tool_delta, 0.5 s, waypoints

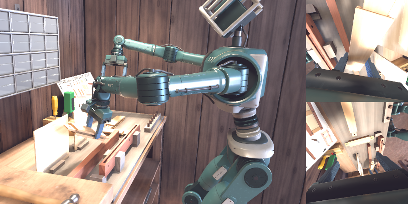R -208 221 1385, -9 91 -41, 97 -1 -24, 110. L -221 374 956, -25 96 16, -73 -29 61, 50. Base. Camera 1279, 1 24 97, 100 -5 0

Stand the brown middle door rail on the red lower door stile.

R500500500 L424500451481538551490 B500500500
